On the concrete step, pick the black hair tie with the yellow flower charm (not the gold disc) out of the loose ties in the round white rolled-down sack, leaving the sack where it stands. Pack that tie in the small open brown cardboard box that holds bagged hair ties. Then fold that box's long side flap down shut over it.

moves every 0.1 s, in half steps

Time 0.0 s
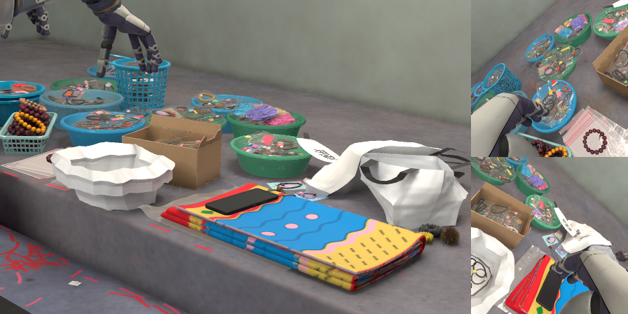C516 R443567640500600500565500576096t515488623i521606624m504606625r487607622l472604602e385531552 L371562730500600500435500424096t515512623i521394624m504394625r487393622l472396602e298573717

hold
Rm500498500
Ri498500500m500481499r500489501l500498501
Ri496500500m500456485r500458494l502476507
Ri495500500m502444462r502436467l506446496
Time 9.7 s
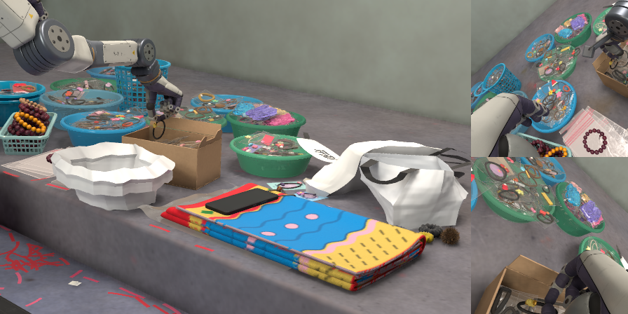C516 R454620744500600500562500579000t517538607i519552608m506545565r490542557l478541552e400559652 L371562730500600500435500424096t515512623i521394624m504394625r487393622l472396602e298573717

R500540493500502500500
R492536486
R490532483
R494526485
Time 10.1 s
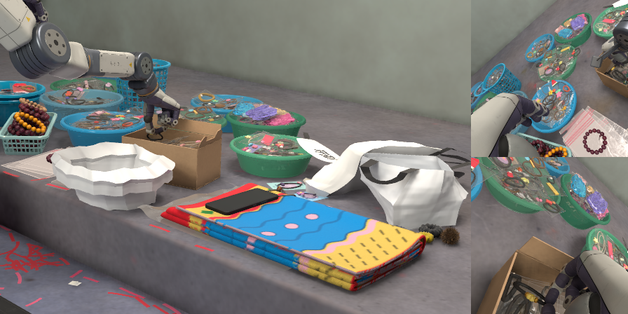C516 R452627741500600500562500578000t517538607i519552608m506545565r490542557l478541552e399561651 L371562730500600500435500424096t515512623i521394624m504394625r487393622l472396602e298573717

R495524486
R497514492
R499504498
hold
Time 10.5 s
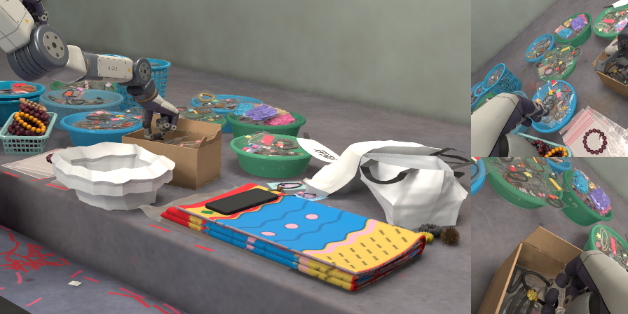C516 R452630739500600500562500578000t517537607i519552608m506545565r490542557l478541552e398562650 L371562730500600500435500424096t515512623i521394624m504394625r487393622l472396602e298573717

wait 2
Rt501504497i501496497r500500501
Rt500498499i500504499m500500502r500499504l501499502
Rt500492499i499512499m500499507l501498506
Rt500490500i498515500m500499505r500499507l500500504
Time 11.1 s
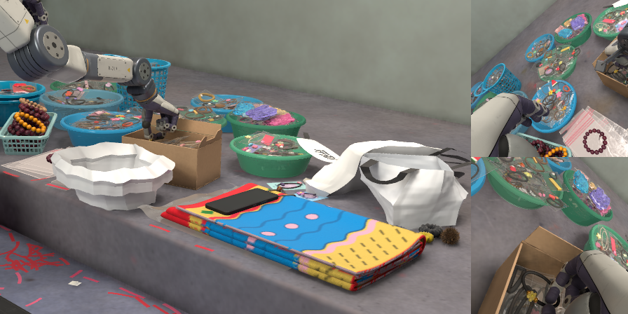C516 R452630739500600500562500578000t518536606i519555607m506544567r490541560l479540555e398562650 L371562730500600500435500424096t515512623i521394624m504394625r487393622l472396602e298573717

Rm500500503l500499502
Rt500496500i499505500m500500504l500500502
Rr500500502
hold
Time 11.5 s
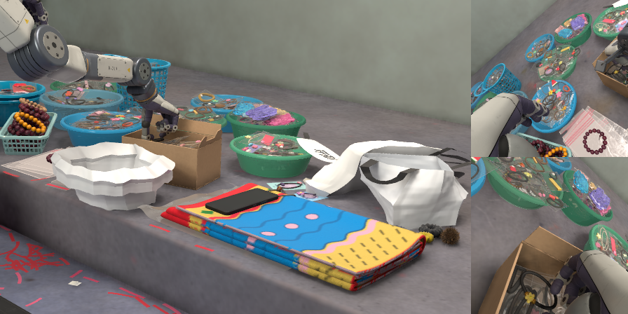C516 R451630739500600500562500578013t518528607i517567608m506544572r490540565l479539558e398562650 L371562730500600500435500424096t515512623i521394624m504394625r487393622l472396602e298573717

R500488500l500500501
R499466498
R502448499
R505442504
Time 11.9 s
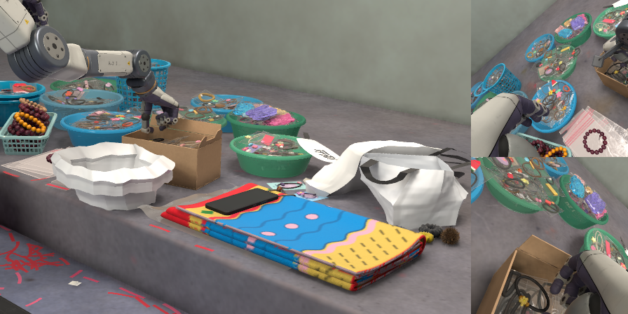C516 R451625739500600500562500578013t518528606i517567608m506543574r490540566l478539559e399562648 L371562730500600500435500424096t515512623i521394624m504394625r487393622l472396602e298573717

R518450521
R534470545
R539486556
R536496548
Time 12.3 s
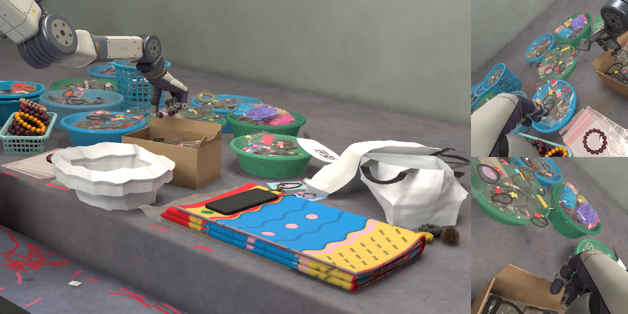C516 R456617746500600500562500578013t518527606i517567608m506543574r490540566l478539559e402555658 L371562730500600500435500424096t515512623i521394624m504394625r487393622l472396602e298573717

R525498534
hold
hold
R502500499
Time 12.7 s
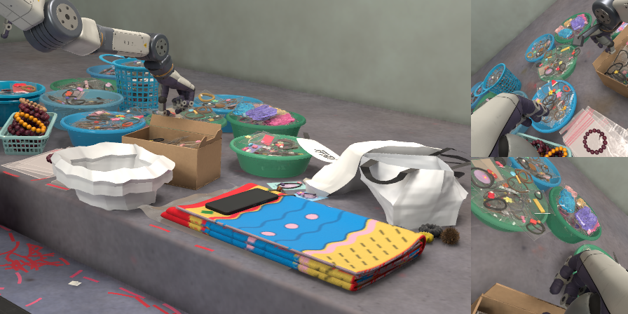C516 R461616751500600500562500578013t518527606i517567608m506543574r490540566l478539559e402549665 L371562730500600500435500424096t515512623i521394624m504394625r487393622l472396602e298573717

hold
hold
R500522497
R498540494
R491532482
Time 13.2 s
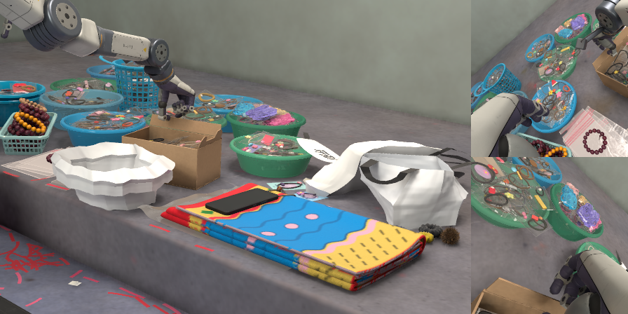C516 R461621750500600500562500578013t518527606i517567608m506543574r490540566l478539559e401549666 L371562730500600500435500424096t515512623i521394624m504394625r487393622l472396602e298573717

R486510471
R484506465
R483512468
R489520476
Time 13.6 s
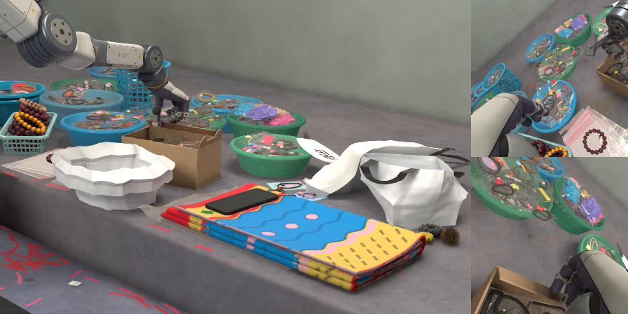C516 R457623744500600500562500578013t518527606i517567608m506543574r490540566l478539559e400557656 L371562730500600500435500424096t515512623i521394624m504394625r487393622l472396602e298573717

R495522486
R498514494
hold
hold
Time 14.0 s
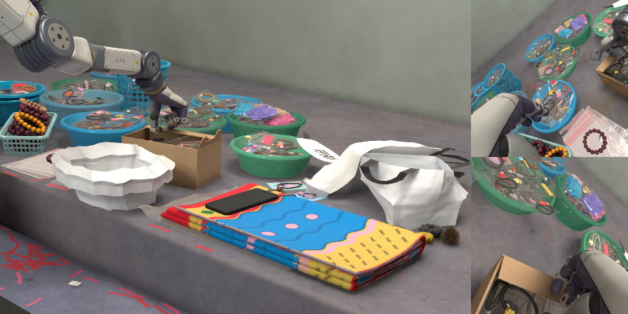C516 R457626742500600500562500578013t518527606i517567607m506543574r490540566l478539559e400558655 L371562730500600500435500424096t515512623i521394624m504394625r487393622l472396602e298573717

hold
R499470498t499490501i499511501
R498438497t498490501i499513501
R494412485t498492500i499509500
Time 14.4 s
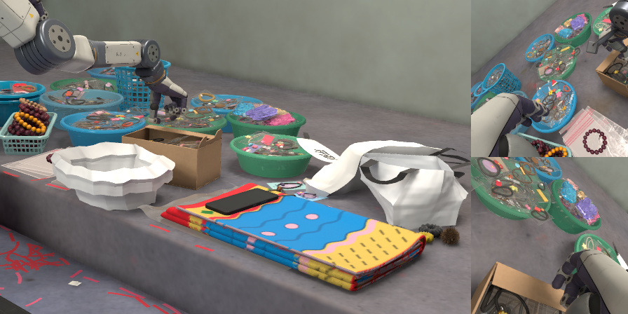C516 R456617742500600500562500578026t516519607i516577608m506543574r490540566l478539559e401559652 L371562730500600500435500424096t515512623i521394624m504394625r487393622l472396602e298573717

R483408468i499502499e522510439
R477410450t500499499
R470420440i500499500
R474434445i500499500
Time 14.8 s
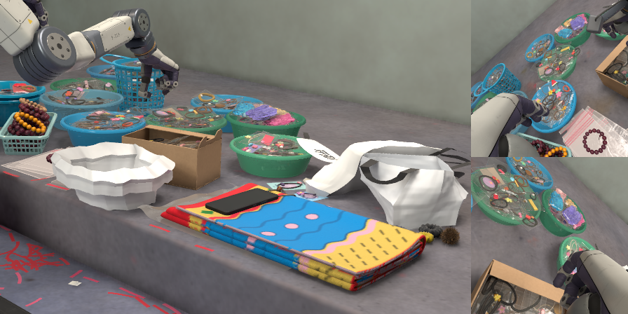C516 R452600732501600500562500578028t516518606i516577607m506543574r490540566l478539559e404561637 L371562730500600500435500424096t515512623i521394624m504394625r487393622l472396602e298574717

R480450457
R489472478
R497490492
hold
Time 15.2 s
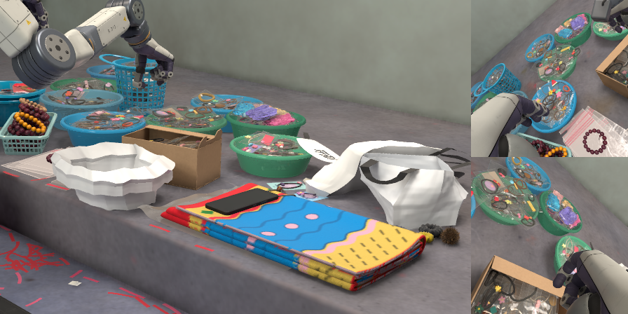C516 R449593726500600500562500578028t516518606i516576607m506543574r490540566l478539559e405562631 L371562730500600500435500424096t515512623i521394624m504394625r487393622l472396602e298574717

hold
hold
hold
hold
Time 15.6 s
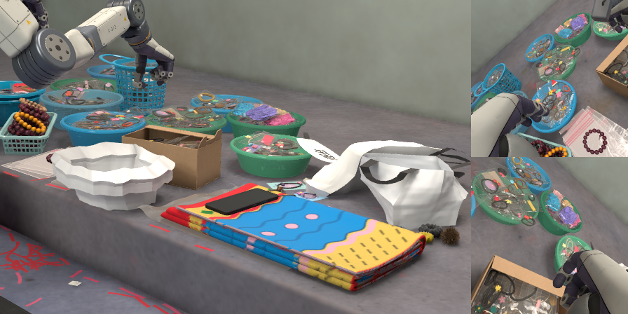C516 R449594726500600500562500578028t516518606i516576607m506543574r490540566l478539559e405562631 L371562730500600500435500424096t515512623i521394624m504394625r487393622l472396602e298574717

hold
hold
hold
hold
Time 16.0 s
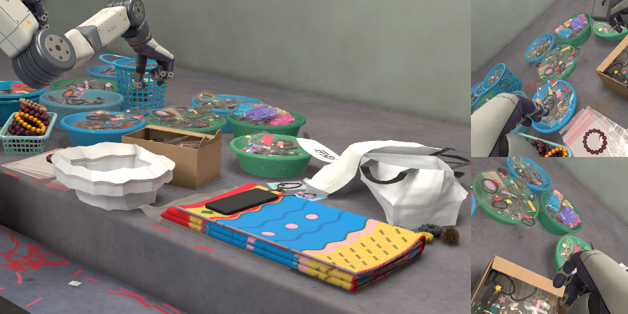C516 R449594726500600500562500578028t516518606i516576607m506543574r490540566l478539559e405562631 L371562730500600500435500424096t515512623i521394624m504394625r487393622l472396602e298574717

done
